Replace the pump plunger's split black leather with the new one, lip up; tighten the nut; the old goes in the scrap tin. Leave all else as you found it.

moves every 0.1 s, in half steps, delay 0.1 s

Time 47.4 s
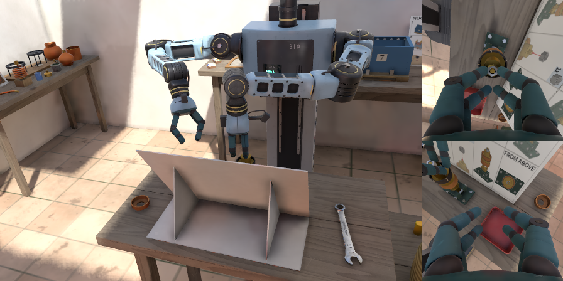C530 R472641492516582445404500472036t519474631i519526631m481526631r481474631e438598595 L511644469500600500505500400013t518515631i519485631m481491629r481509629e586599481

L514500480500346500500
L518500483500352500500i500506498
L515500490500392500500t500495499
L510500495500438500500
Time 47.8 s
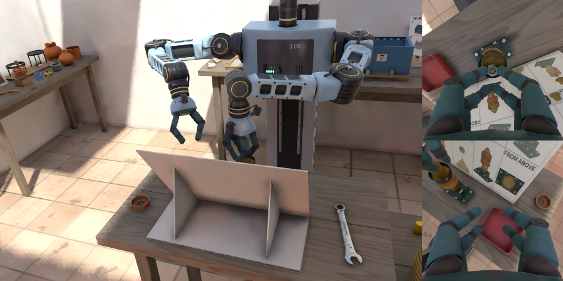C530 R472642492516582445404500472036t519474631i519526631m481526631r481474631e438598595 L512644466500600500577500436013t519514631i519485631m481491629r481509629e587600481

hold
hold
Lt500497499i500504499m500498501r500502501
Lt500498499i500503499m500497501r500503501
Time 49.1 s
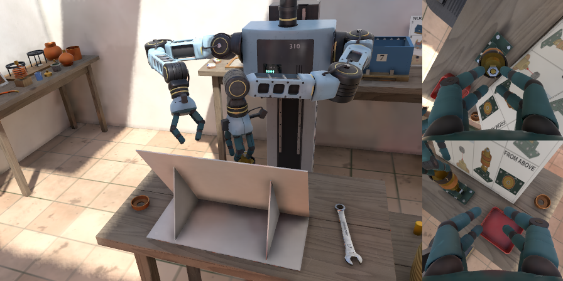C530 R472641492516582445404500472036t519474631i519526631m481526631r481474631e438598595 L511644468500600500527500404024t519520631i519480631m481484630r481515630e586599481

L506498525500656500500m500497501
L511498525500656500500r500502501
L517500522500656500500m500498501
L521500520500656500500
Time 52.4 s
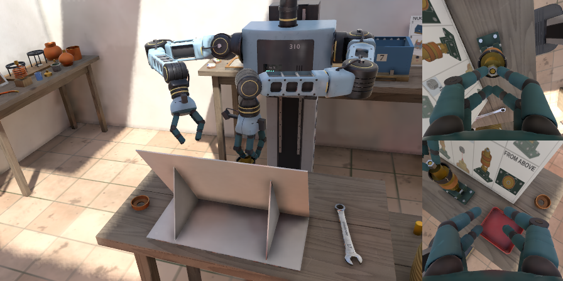C530 R472642492516582445404500472036t519474631i519526631m481526631r481474631e438598595 L519644467500600500550500587012t519514630i519486630m481494628r481506627e595596477

L503498525500344500500t500493498i500512496m500504499r500497499
L498498527500344500500m500503499
L493498524500344500500i500511496r500497499
L488498521500344500500t500494498i500510496m500502499r500498499
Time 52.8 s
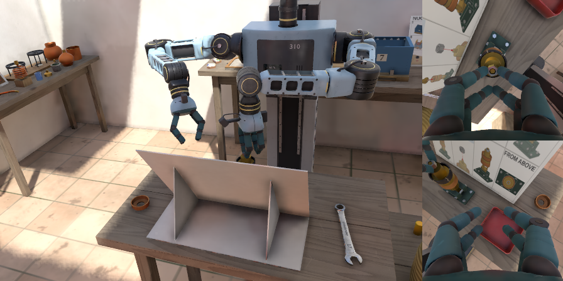C530 R472641492516582445404500472036t519474631i519526631m481526631r481474631e438598595 L520644471500600500469500595013t519514631i519486631m481494628r481506628e596596477

L484498518500344500500t500495498i500509497m500501500r500499500
L483498513500346500500t500496499i500507498m500499501r500501501
L480498509500346500500e475510511
L479498504500346500500t500496499i500506498m500499501r500501501
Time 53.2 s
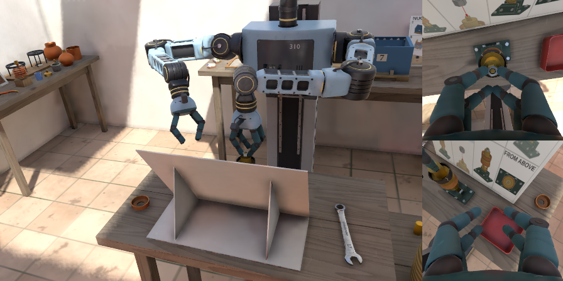C530 R472641492516582445404500472036t519474631i519526631m481526631r481474631e438598595 L517644474500600500408500539013t519515631i519485631m481493629r481507628e593597478

L478498498500344500500t500497499i500505498m500498500r500502500
L479500492500344500500i500504499m500497501r500503501
L481498489500344500500t500498500i500503499m500497501r500503501
L486498485500344500500m500497501r500503501
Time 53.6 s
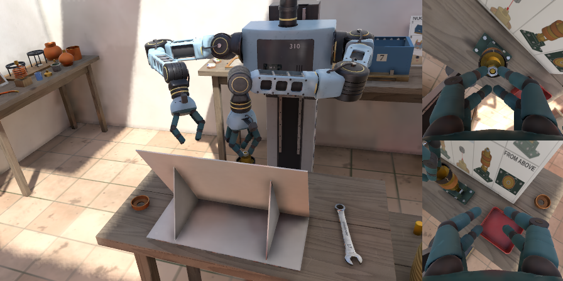C530 R472642492516582445404500472036t519474631i519526631m481526631r481474631e438598595 L513644474500600500410500456014t519515631i519485631m481491629r481509629e589598480

L490498482500346500500t500498499r500501500
L495500478498346499500t500498499r500501500
L499500478498346499500i500503499r500501500
L505498477498344499500t500497499i500504498m500501499r500499500
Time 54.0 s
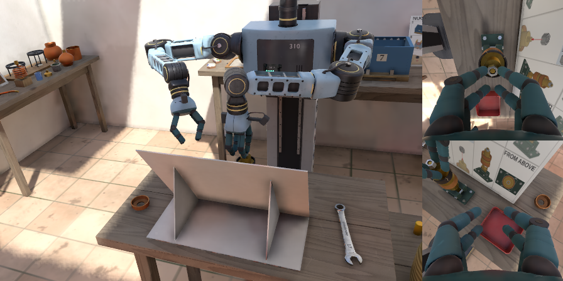C530 R472642492516582445404500472036t519474631i519526631m481526631r481474631e438598595 L511644471500600500473500404014t518515631i519485631m481488630r481511630e586598481

L509498477500344500500t500496499i500507498m500503499r500497499
L514498480500344500500t500495498i500508497m500504498r500496498e507514500
L518498483500352500500
L515498490500392500500r500498499
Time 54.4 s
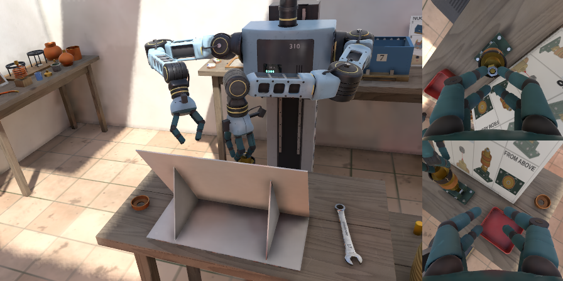C530 R472642492516582445404500472036t519474631i519526631m481526631r481474631e438598595 L511644467500600500555500417014t518515631i519485631m481490629r481510629e586599481

L510498495m500501500r500499500
Lt500495499i500509497m500502500r500498500
Lt500494498i499510496
Lm500502499
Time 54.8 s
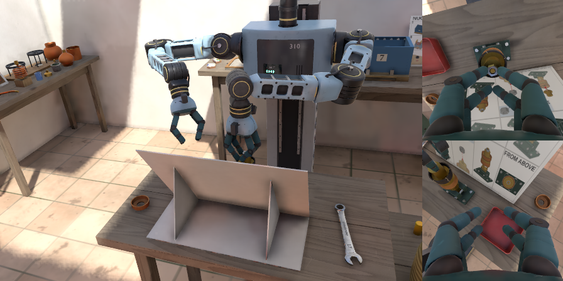C530 R472641492516582445404500472036t519474631i519526631m481526631r481474631e438598595 L513644465500600500587500450013t518515631i519485631m481492629r481508628e587600481

Lt500496498i499508497m500500499r500499500
Lt500497499i500505498m500499500r500501500
L501498503500510500500t500499500i500502499r500501500
L500498504500524500500t500501500i500499500
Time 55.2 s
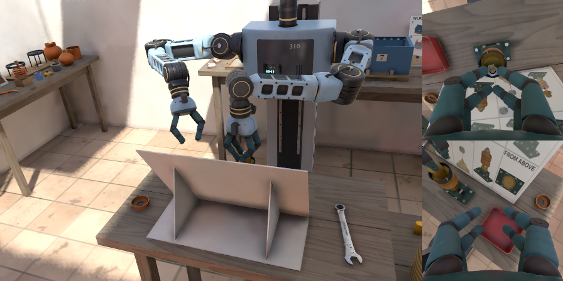C530 R472641492516582445404500472036t519474631i519526631m481526631r481474631e438598595 L513644465500600500587500451014t518515631i519485631m481492628r481508629e587600481

L495498509500564500500t500503500i500497500m500497500r500503500
L492500514499604502500t500505500i500495500m500495500r500505500
L490500520499634502500t500504500i500496500
L491498523499648502500t500502500i500498500m500493501r500507501
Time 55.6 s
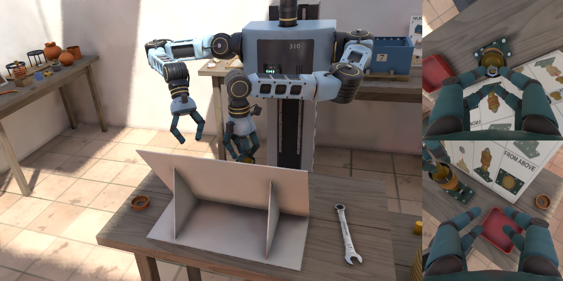C530 R472642492516582445404500472036t519474631i519526631m481526631r481474631e438598595 L512644466500600500563500423021t518519631i519481631m481489628r481511629e586600481

L496498526500654500500m500493502r500507502
L501498526500656500500m500494502r500506502
L506498525500656500500
L512498523500656500500m500498501r500502501
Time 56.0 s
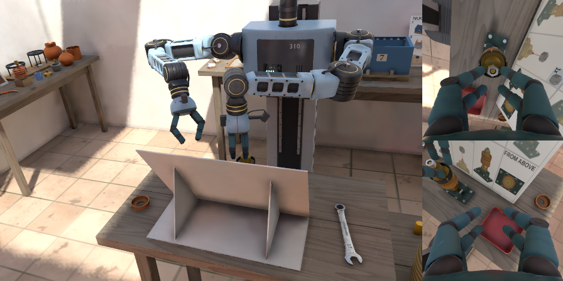C530 R472642492516582445404500472036t519474631i519526631m481526631r481474631e438598595 L511644470500600500485500401024t518520631i519480631m481482630r481518630e586598481

L517500522500656500500r500502500
L521500520500656500500m500499500
L524498514502656501500m500499500r500501500
L527498509502656501500
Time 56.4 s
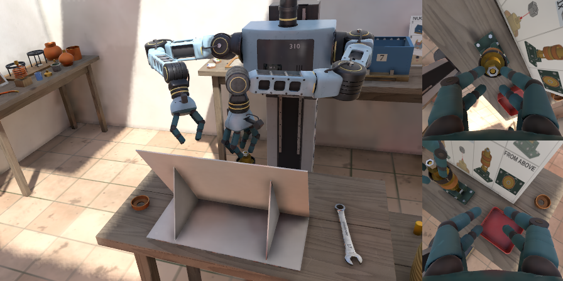C530 R472641492516582445404500472036t519474631i519526631m481526631r481474631e438598595 L513644473500600500415500447024t518520631i519480631m481481631r481520631e588598480

L528498503502656501500
L527500498500656500500
L525498494500656500500
L522498490500656500500
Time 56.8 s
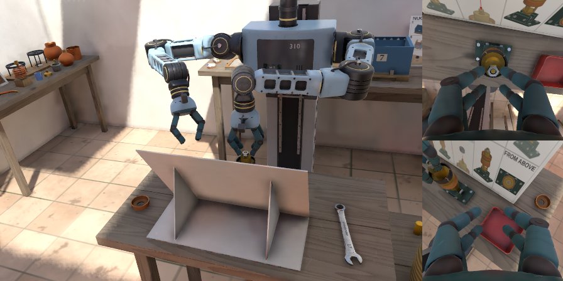C530 R472641492516582445404500472036t519474631i519526631m481526631r481474631e438598595 L517644474500600500404500530024t518520631i519480631m481480631r481520631e592597478

L521498485500656500500
L518500483500656500500
L512500479502656501500
L507500476502656501500
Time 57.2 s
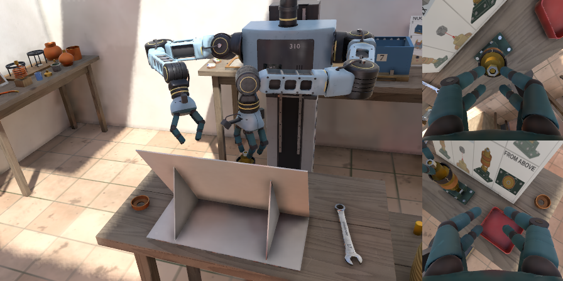C530 R472641492516582445404500472036t519474631i519526631m481526631r481474631e438598595 L519644471500600500460500592024t518520631i519480631m481480631r481520631e595596477

L503498476502656501500
L497498477499656502500
L493498481499656502500
L490498482499648502500
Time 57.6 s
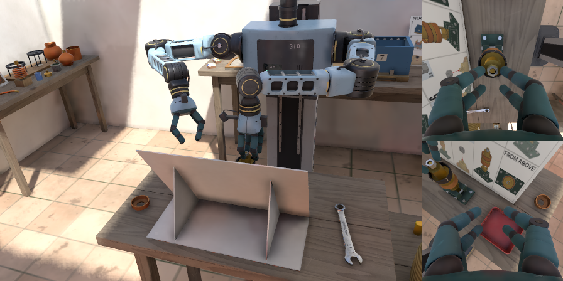C530 R472642492516582445404500472036t519474631i519526631m481526631r481474631e438598595 L519644467500600500543500590024t518520631i519480631m481480631r481520631e595595477

L491498488500608500500
L494500494500562500500
hold
hold
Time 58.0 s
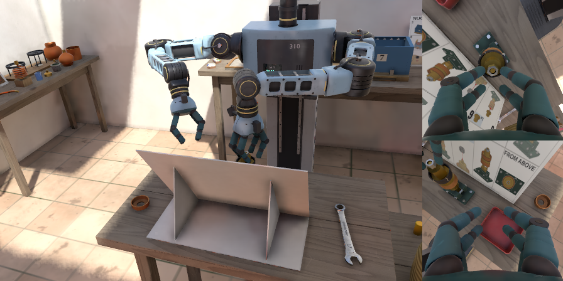C530 R472642492516582445404500472036t519474631i519526631m481526631r481474631e438598595 L518644465500600500585500553024t518520631i519480631m481480631r481520631e593594478

hold
hold
L503498502499496502500t500495500i500505500m500504500r500496500
L505498503500492500500
L505498503500484500500t500495500i500505500m500504500r500496500
